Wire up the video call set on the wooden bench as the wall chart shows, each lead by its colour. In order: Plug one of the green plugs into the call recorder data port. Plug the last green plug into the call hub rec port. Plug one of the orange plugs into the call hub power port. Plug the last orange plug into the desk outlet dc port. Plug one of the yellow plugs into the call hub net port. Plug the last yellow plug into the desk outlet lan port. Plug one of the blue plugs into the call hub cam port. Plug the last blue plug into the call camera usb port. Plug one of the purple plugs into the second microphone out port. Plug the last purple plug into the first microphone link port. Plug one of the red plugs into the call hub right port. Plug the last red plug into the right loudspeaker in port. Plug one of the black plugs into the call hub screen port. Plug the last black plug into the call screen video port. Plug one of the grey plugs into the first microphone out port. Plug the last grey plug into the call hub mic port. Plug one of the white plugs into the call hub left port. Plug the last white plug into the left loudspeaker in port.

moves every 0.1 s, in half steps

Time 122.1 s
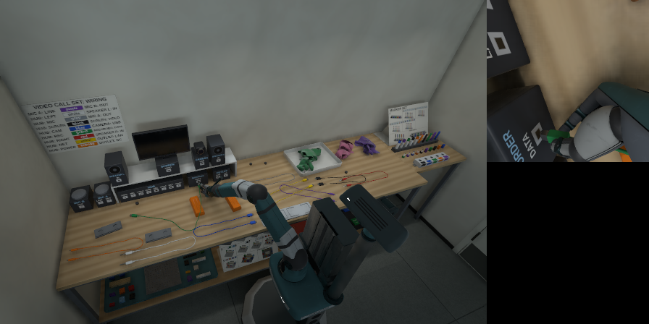C541 R440809547425506566512599505002t516534625i516556626m507545562e523726456

hold
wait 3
R500498500
hold
hold
Rt501517494i503485494
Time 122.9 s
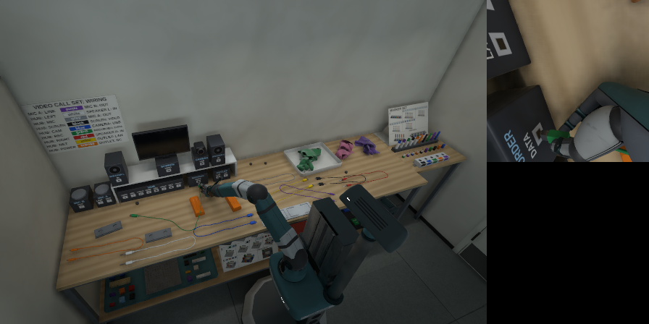C541 R440809547425506566512599505002t516534625i516556626m507545562e523726456

hold
R502500502500500500500t501518493i503484493
R501502504
R501502504i502483493
R499502506t501517494
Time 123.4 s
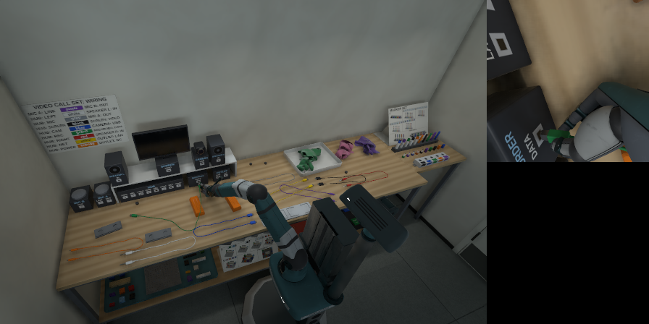C541 R441809548425506566512599505001t516535624i517557625m507545562e523727457

R499500506
R497500507
R497498507
R499498506500500500500
hold
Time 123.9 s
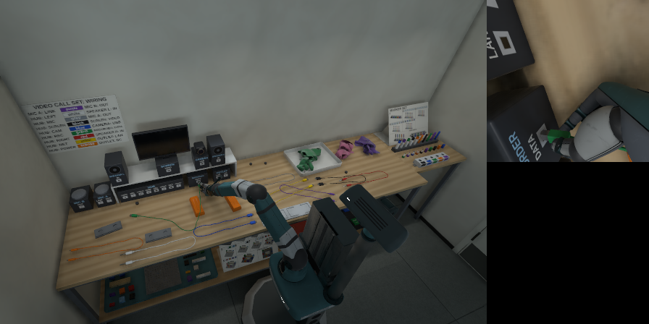C541 R440809549425506566512599505001t516535624i516557625m507545562e523728457

R499500504
R499500504
hold
hold
R500498502
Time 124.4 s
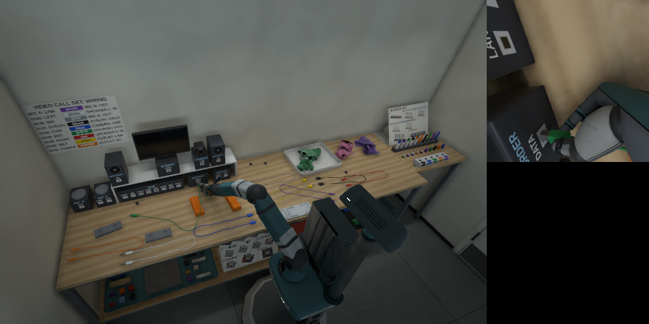C541 R440809549425506566512599505001t515535624i516557625m507545562e523728458

R502498498498500500500
R503500493498500498500
R501500492
R497502494
R498500500
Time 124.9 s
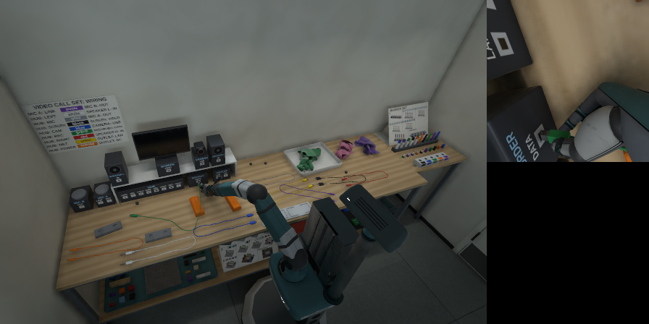C541 R440810548425507566513599504001t515535624i516557625m507545562e523727457

R499500504
R499500504
R499500504
R499500504
R499500504
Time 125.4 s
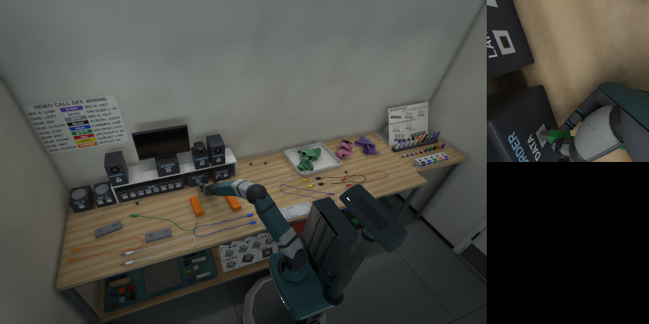C541 R440810549425508566513599504001t515535624i516557625m507545562e522728457

R499500506
R499500506
hold
hold
hold
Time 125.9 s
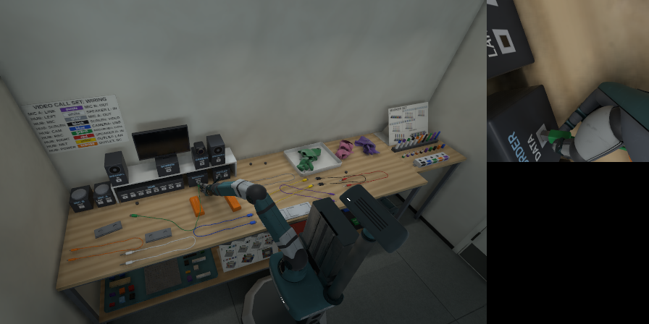C541 R440810549425508566513599504001t514535624i516557625m507545562e522728458

R500498500
R501498496498500500500
R501498494498500498500
R499500494
R497502496498500498500
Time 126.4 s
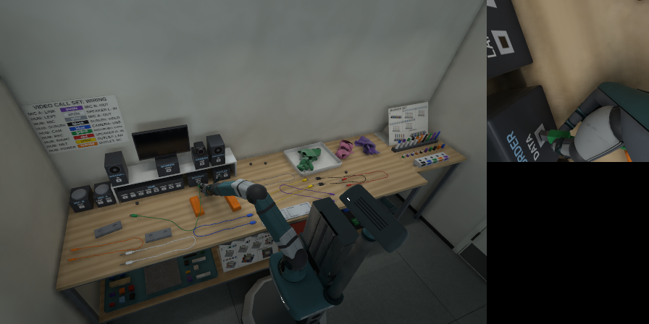C541 R440810548425509566514599502001t515535624i516557625m507545562e523727457

R498502500
R498500502
R499500504
R499500506
R499500506
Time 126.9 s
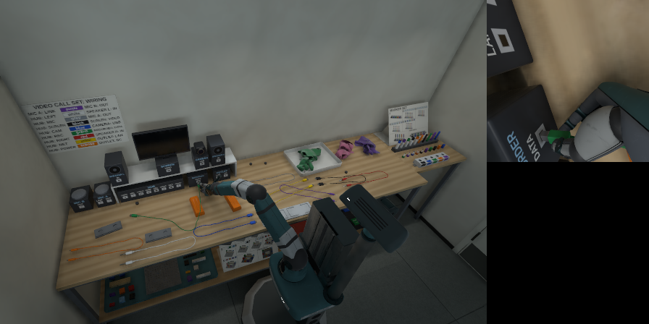C541 R439810549426510566514599502001t515535624i516557625m507545562e522728458

R499500506
R497500507
hold
hold
R501500496
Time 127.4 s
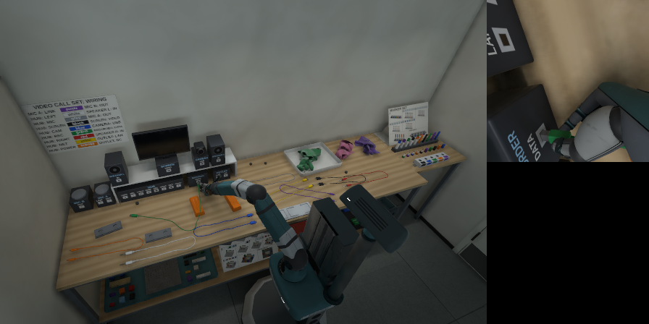C541 R439810549426510566514599502001t515535624i516557626m507545562e522728458

R506498485
R511496476500498500500
R514494470
R515496465500498498500
R515496463500498500500
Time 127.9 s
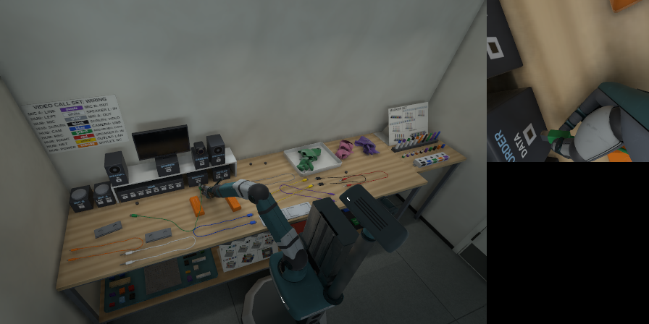C541 R442809542425510565515599502001t515535624i516557626m507545562e524723454

R512498470500498500500
R507500481
hold
hold
hold
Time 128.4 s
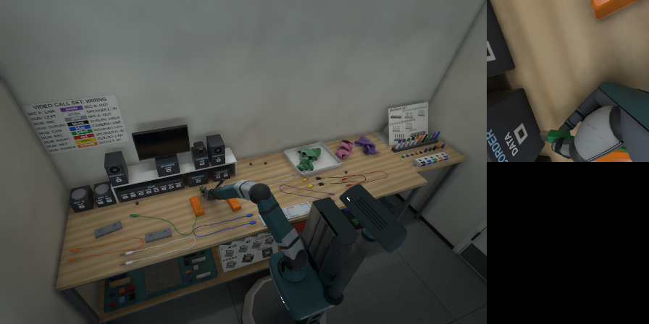C541 R444809539424510564514599502001t515535624i516557626m507545562e526721452

Rt508516495
hold
hold
Rt504515495
Rt501513496i503484494
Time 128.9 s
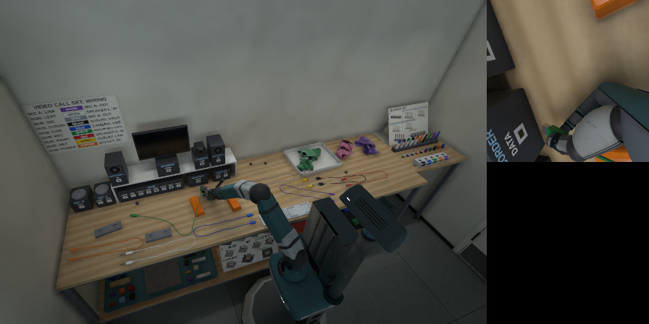C541 R444809539424510564514599502000t525536624i516556625m507545562e526721452

Rt498513496
hold
hold
hold
Rt494514496
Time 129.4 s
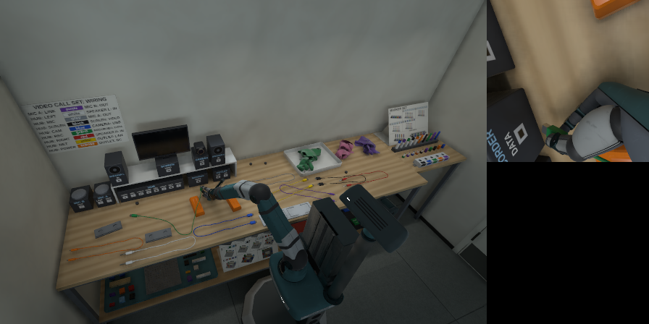C541 R444809539424510564514599502000t525535624i516556625m507545562e526721452

hold
hold
Rt497515495
Rt498516495
hold
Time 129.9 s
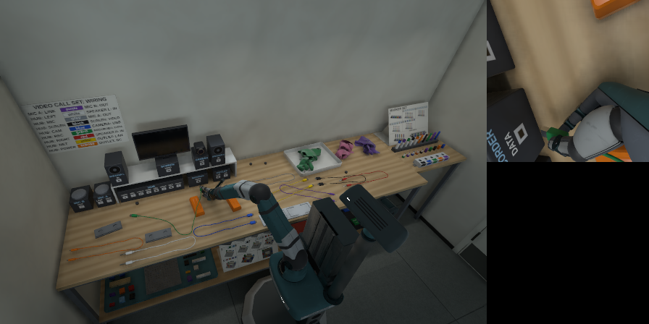C541 R444809539424510564514599502001t520534625i517556626m507545562e526721452

hold
hold
hold
R496500511504498499500
R493500521508496499500
R492500528510496498500
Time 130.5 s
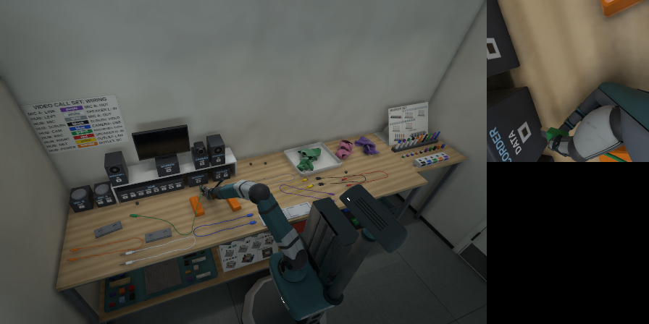C541 R443809541423508564515599505001t520534625i517557626m507545562e525722453

R490500528510496498500
R490500528510496498500
R492502526510496498500
R496500517
hold
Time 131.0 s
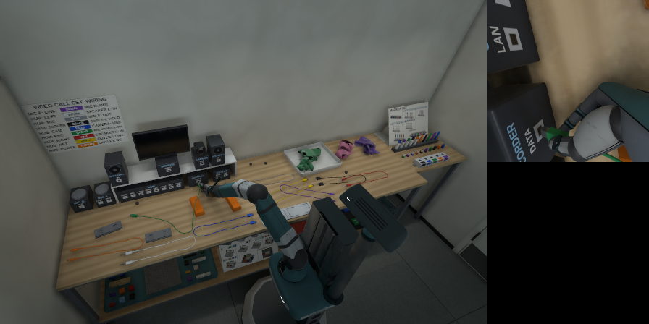C541 R440809547421504561516598513001t520534625i517557626m507545562e523726457

hold
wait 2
R498502500
R496504501498500498500
R496504503
R499500504
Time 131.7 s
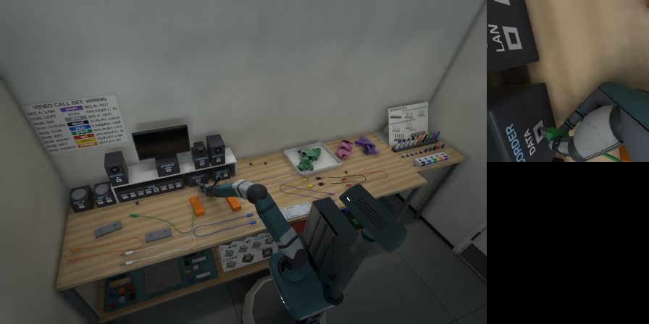C541 R440809548421506561517598512001t520534625i517557626m507545562e523727457

R499498504
R499498504
R499500506
R499500506
R499500506
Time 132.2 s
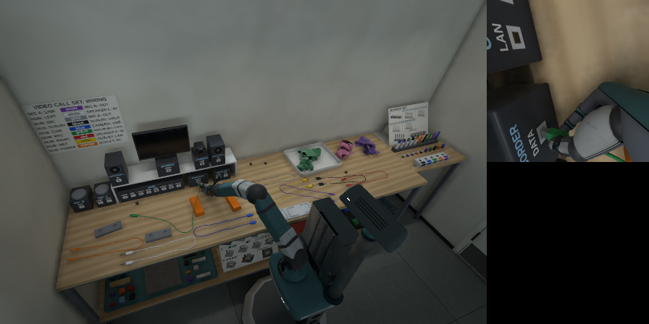C541 R440809549421506562517598512001t520534625i517557626m507545562e523728458

R499500506500500500500
hold
hold
hold
R499500504
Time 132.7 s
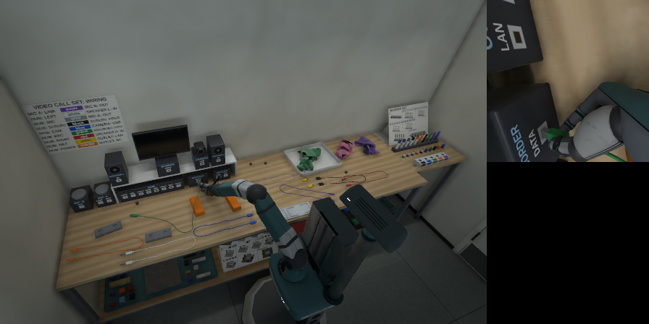C541 R440809549421506562517598512001t519534625i516557626m507545562e523728458

R499500506
R501500508
R502500510
R500500510
R498500512500502500500
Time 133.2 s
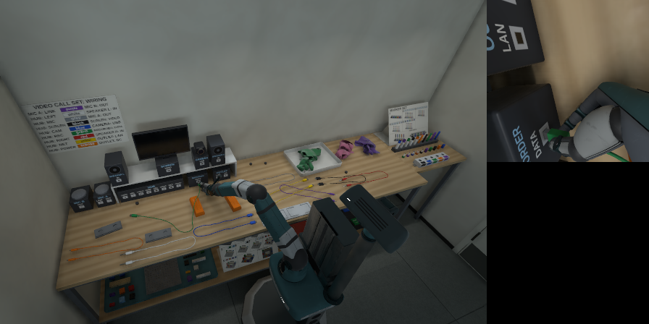C541 R440809550422506562517598512001t519535625i516557626m507545562e523728458

R496500513
R496500513
R496500515
R494500517
hold
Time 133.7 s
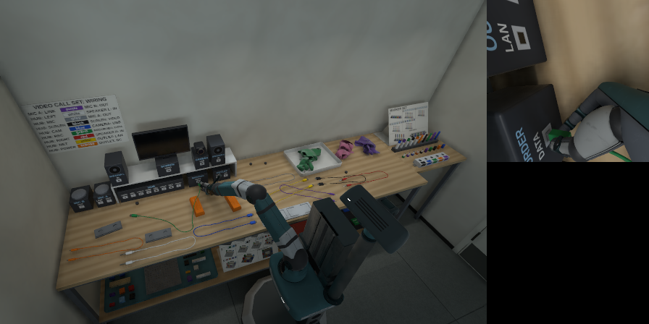C541 R439809552422506562517598512001t518534625i516557626m507545562e522729459

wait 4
Rt502516495
R498500502
hold
hold
Rt500522493i503491497
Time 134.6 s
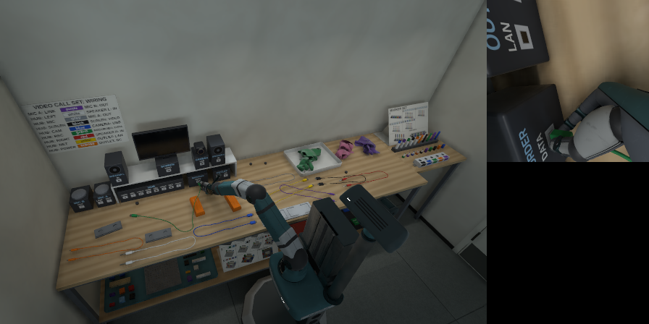C541 R439809552422506562517598512001t518534625i517557626m507545562e522730459

Rt500523492
hold
Ri501487495
Rt499520493
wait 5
R499504506
R497504509
R498504510
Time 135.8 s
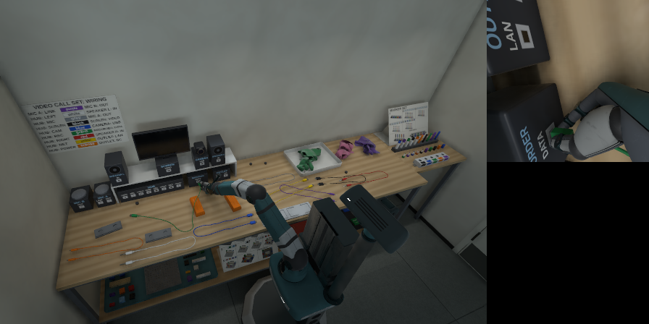C541 R439809552422506562517598512000t518537625i519560626m507545562e522730459

R498504512
R496504513
R496504513
hold
hold
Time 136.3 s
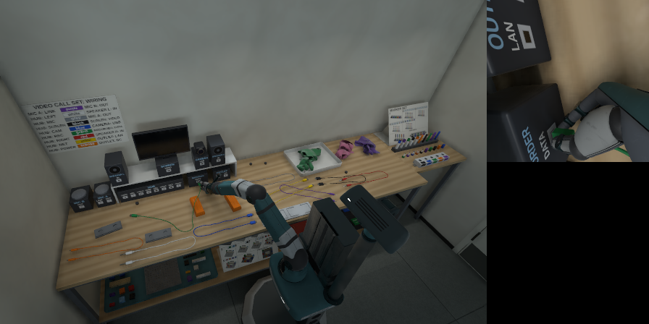C541 R439809553422506562517598512000t517538625i519560626m507545562e522730460

R499504504t499512496i499488496m500499511
R500504498t501523491i501477490m500499508
R500506498t502532485i504468484m500500503
Rm500500497
Rt502532484
Rm500500497
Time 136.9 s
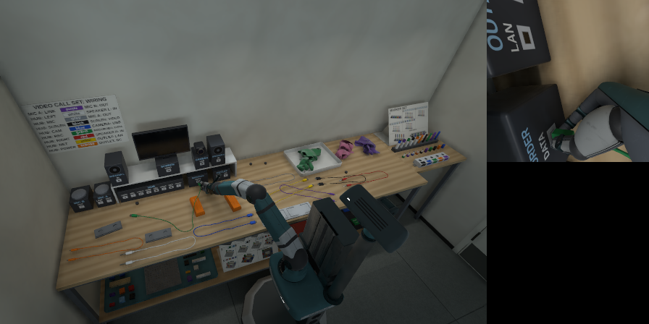C541 R439809553422505562517598512000t517537625i516559626m507544567e522730459

Rm500500497
hold
R500504498m500501498
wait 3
R500502500
R498500502
R497500505
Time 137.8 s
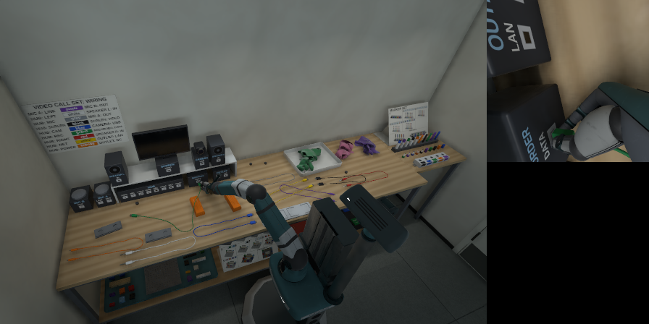C541 R439809553422505562517598512000t517538625i516559626m507545564e522730459

R497500507t501531485m500500499
R495500509
R494500511
R494500513
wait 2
R492500511
R490498512
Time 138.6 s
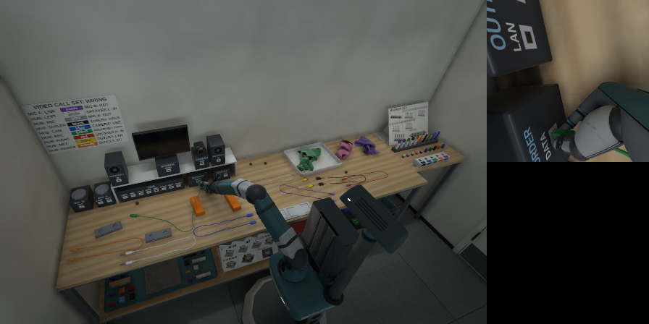C541 R439809553422506562517598512000t515538624i516559626m507545563e522730460

R489496510
R489496510
hold
hold
R492496511
hold
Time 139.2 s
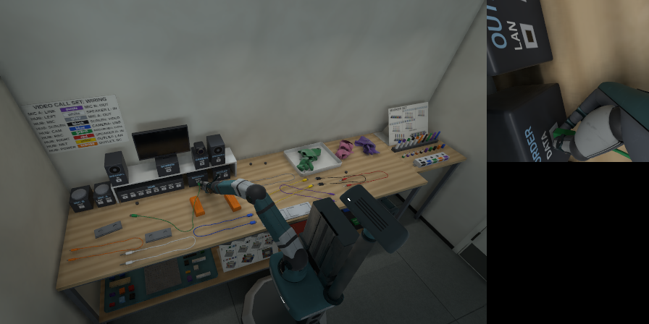C541 R439809554422506562517598512000t515538624i516560626m507545563e522730460

R491496509
hold
Rt501524490i505475489
R497498505500500500500t500508497i502491497
R500500500498500498500t500499500i500501500
R502500500497500496500t500497500i500502500
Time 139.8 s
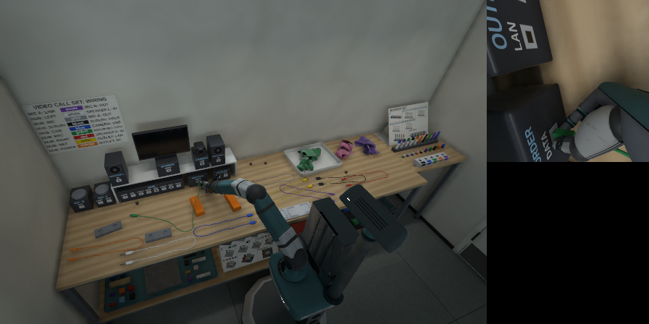C541 R439809553422508563518598510002t515536625i515562626m507545563e522730459

Rt500495500i499504500
R500500500t500491499i500507499m500498503
R502500498t500492500i500505499m500497505
R516498496498502498500t500496500i500501500m499500506
R533494493495502495500i500498500m499500506
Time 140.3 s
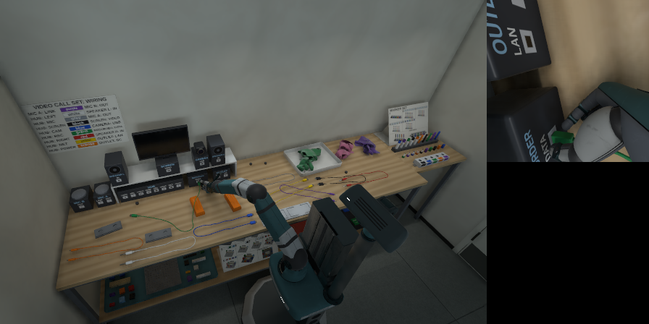C541 R441808553423510563520598509012t515528624i515567625m506543568e523729459

R541484488494500489500m500500503
R540472486493496483500m500500502
R538458486492490475500m500500502
R534448485492484471500
R524444482492480471500m500500502
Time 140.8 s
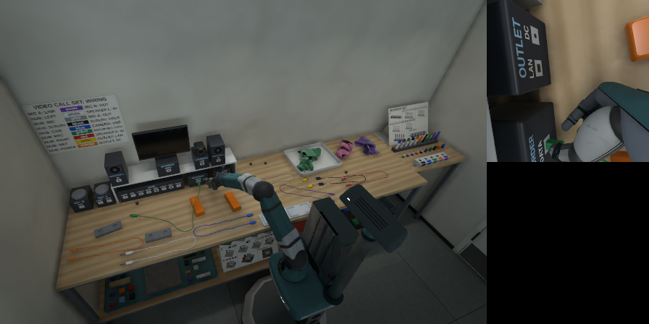C541 R451799549422529555538592505011t515528624i515566625m506543572e529720455

R515446479494478473500m500501502
R505448479498474476500
R496450476501472478500
R490450477501470480500
R490454477501470480500
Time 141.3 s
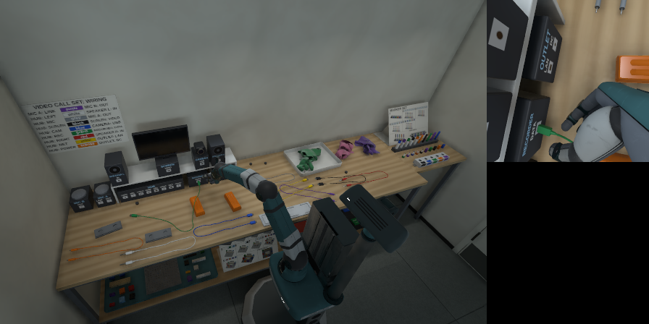C541 R451787542419547535554582516011t515528624i515566625m506544574e533716451

R490454477501472482500
R491458479500474484500
R494476487500484490500
R497494494499494496500
hold
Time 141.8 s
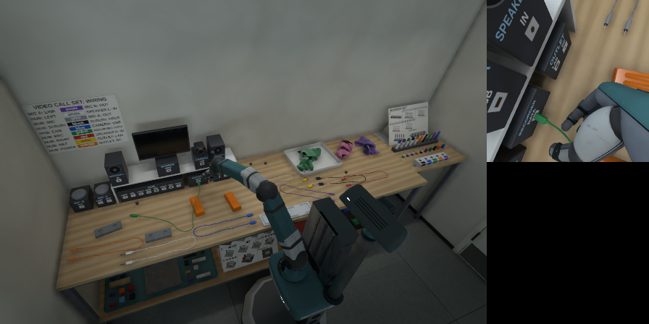C541 R450780538419555523559577525011t515528624i515566625m506544574e533715450

hold
hold
hold
R531502501507488495500t500496500i500503500
R565506502515474490500
R589506501520466485500t500497500
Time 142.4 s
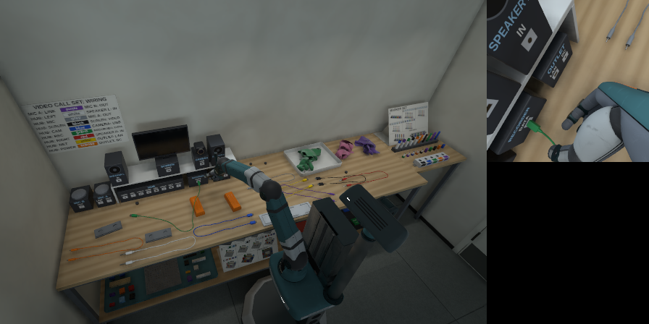C541 R459781538420557517559572537016t515525624i515568625m506544574e536712448

R597508501521464481500
R602508503521464479500
R602508503521464479500
R601508501521464477500
R599508501518466475500
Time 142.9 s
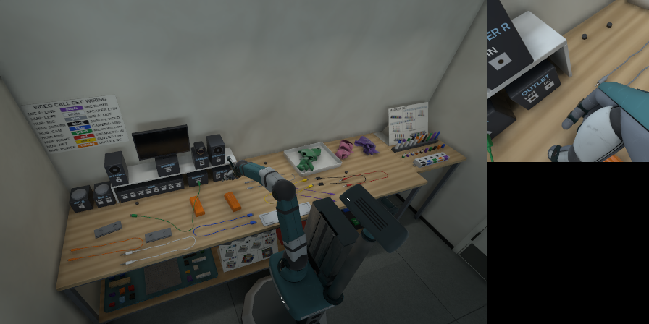C541 R485784537429570504553550569016t515525624i515568625m506544574e549704442

R589508503517470477500
R573506501515474479500
R545504501
R518502501503496495500
hold
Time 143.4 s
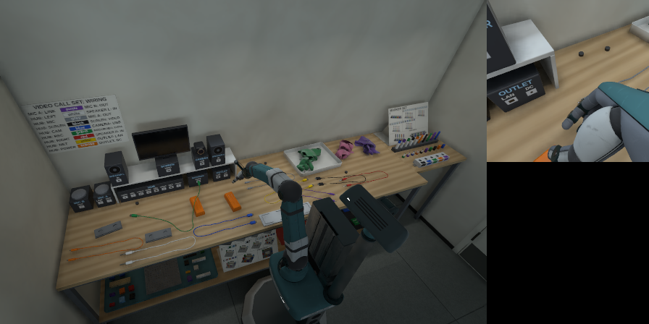C541 R498786537437577500546538580016t515525624i515568625m506544574e555702438

hold
hold
B503500500
B508500500
B514500500
B520500500
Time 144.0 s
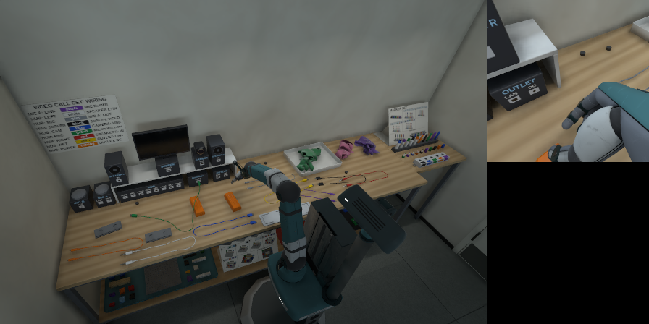C541 R495785536437577500547538580016t515525624i515568625m506544574e552702437

B526500499
B531500499
B536500499
B541500499
B546500499
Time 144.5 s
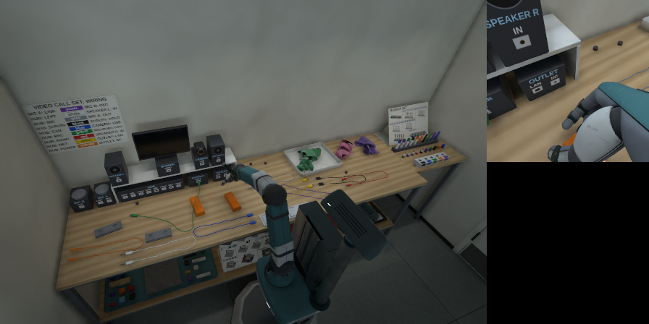C541 R482785532437577500547538580016t515525624i515568625m506544574e536702432

B551500499
B556500499
B560500498
B563500498
B566500498
